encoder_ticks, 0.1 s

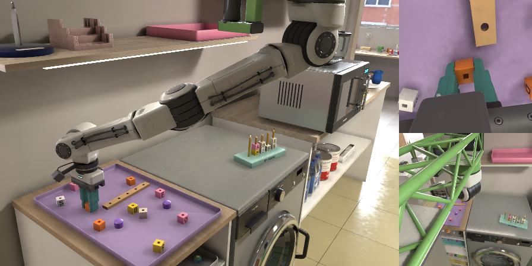R joints -67 67 97 35 -81 -67 111, 778 414 23, 0 0 -100, -99 -14 0, 23. Torso joints 579. Base. Camera -88 896 624, 62 -70 -35, -74 -67 3
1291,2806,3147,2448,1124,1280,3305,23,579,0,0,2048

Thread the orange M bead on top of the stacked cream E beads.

1287,2810,3147,2457,1125,1276,3300,14,579,0,0,2048
